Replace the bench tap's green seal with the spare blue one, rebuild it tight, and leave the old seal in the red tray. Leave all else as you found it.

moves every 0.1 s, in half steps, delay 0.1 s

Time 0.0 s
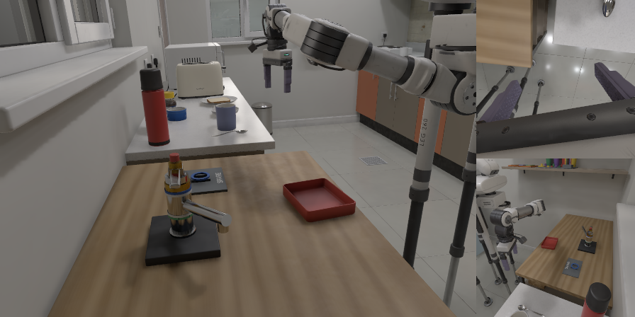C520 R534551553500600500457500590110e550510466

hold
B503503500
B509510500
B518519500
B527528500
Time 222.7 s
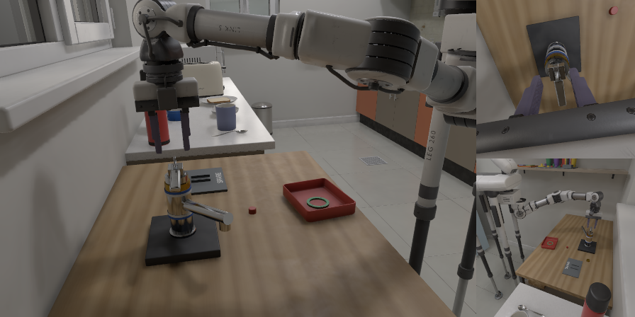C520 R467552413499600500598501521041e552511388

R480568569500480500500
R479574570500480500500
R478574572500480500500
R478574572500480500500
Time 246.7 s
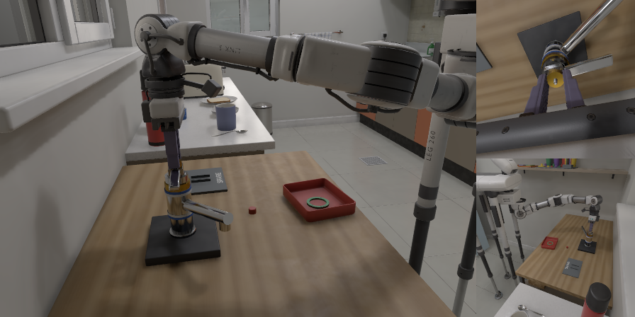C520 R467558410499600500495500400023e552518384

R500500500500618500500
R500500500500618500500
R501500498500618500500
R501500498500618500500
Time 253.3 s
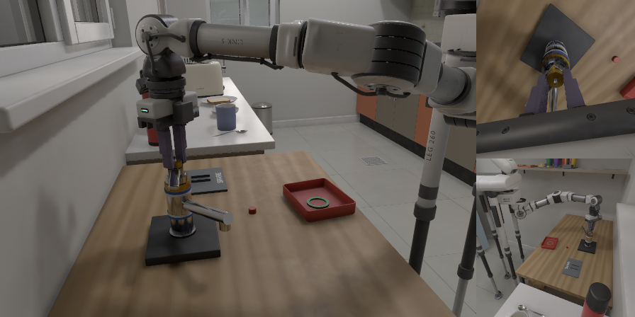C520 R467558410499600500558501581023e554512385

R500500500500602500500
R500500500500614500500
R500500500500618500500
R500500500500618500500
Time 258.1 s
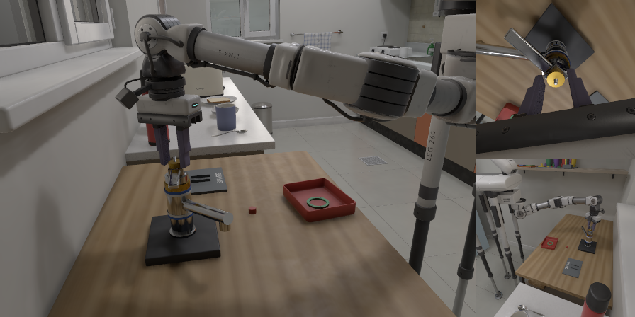C520 R468558410500600500406500535034e551522384

R500500500500390500500
R500500500500390500500
R500500500500390500500
R500500500499390502500
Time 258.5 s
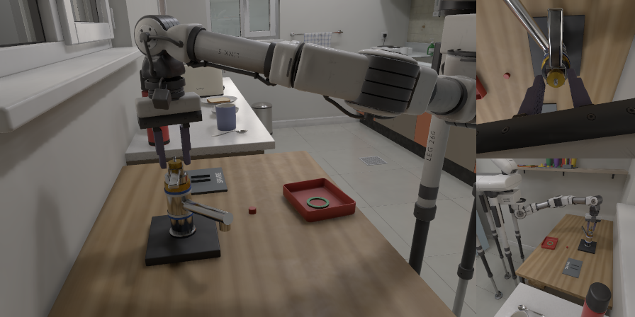C520 R467558410500600500408500460034e551521384

R500500500499390502500
R500500500500390500500
R501500498500390500500e501502498
R500500500500390500500
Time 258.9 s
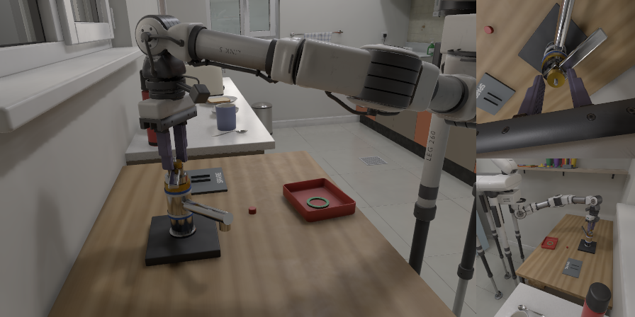C520 R467558410500600500463500407034e552519384

R500500500500412500500
R500500500500454500500
hold
hold
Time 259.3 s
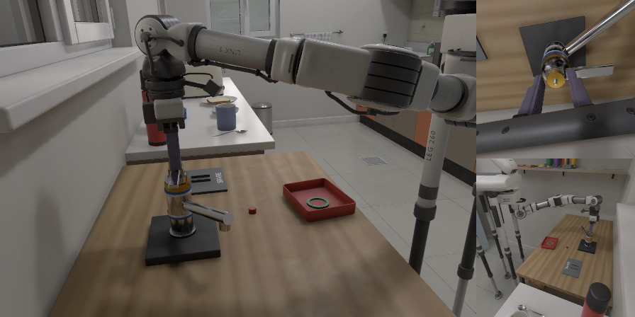C520 R467558410500600500521500402034e552519384

R500500500500500500478
hold
hold
hold
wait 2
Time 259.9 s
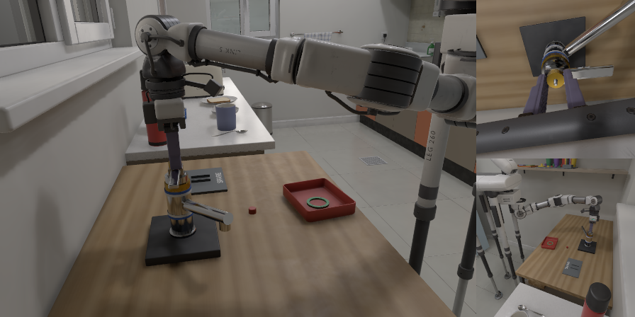C520 R468558410499600500521500402024e552519384

R500500500500508500500
R500500500500546500500
R500500500500588500500
R500500500500610500500
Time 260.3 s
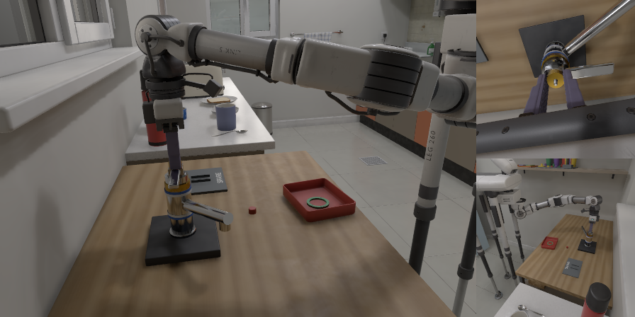C520 R468558410499600500509500400023e552519384

R500500500500614500500
R500500500500616500500
R500500500500616500500
R500500500500616500500
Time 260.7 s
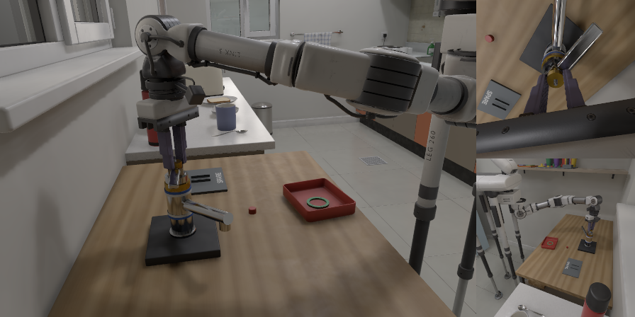C520 R467558410499600500436500423023e552520384

R500500500500616500500
R500500500500616500500
R500500500500616500500
R500500500500618500500
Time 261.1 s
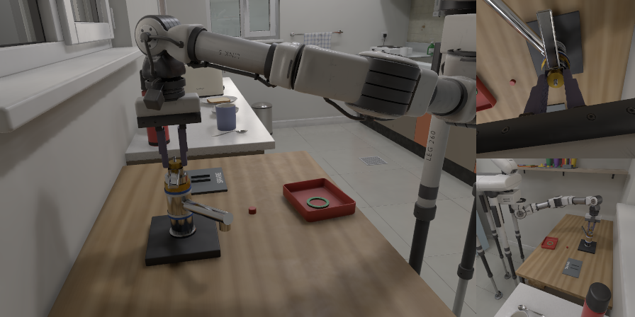C520 R467558410499600500400499494023e551521384

R502500501500618500500
R502500501500618500500
R502500501500618500500
R502500501500618500500
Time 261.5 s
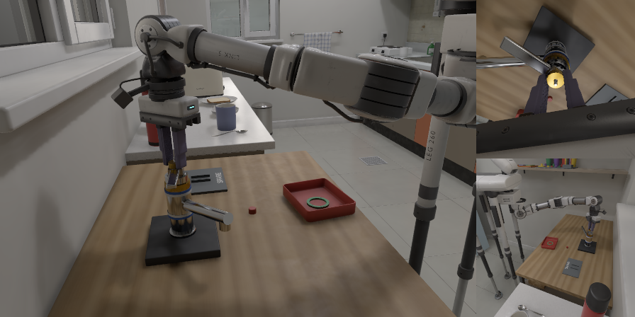C520 R467558410499600500427500568023e551522383

R502500501500610500500
R502500501500574500500
hold
hold
